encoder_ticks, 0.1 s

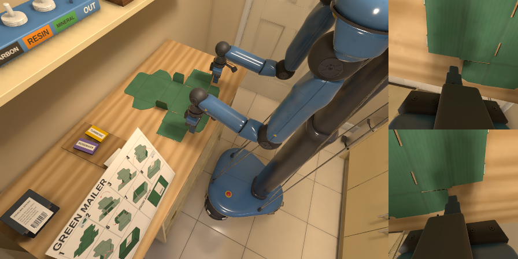R joints -3 -2 101 -4 -99 -4, 426 -213 35, 1 -7 -100, 11 -99 7, 0. L joints -10 -3 102 -4 -99 7, 412 175 35, 0 7 -100, -4 -100 -7, 0. Torso joints 825. Base. Camera 246 745 889, 15 -55 -82, -92 -38 9
2014,2025,3197,2003,927,2004,0,1939,2010,3213,2003,917,2127,0,825,0,0,2048

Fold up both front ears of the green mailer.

2015,2026,3178,1996,941,2004,0,1926,2010,3195,1995,936,2139,0,825,0,0,2048
